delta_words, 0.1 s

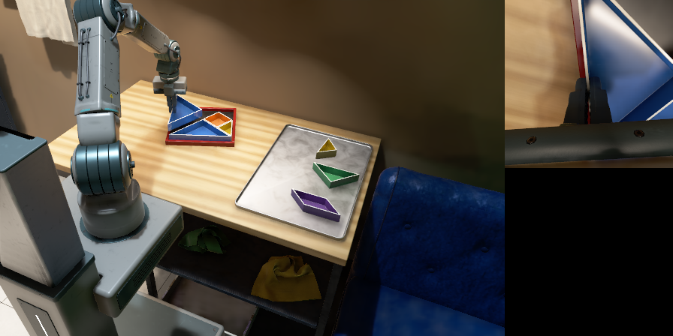R -258 759 1275, 1 100 0, 100 -1 1, 3. Base. Camera 834, 3 63 78, 100 -4 0

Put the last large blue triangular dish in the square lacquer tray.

R right 1 down 1 near 1 tipaway 0 close 3 B500500500
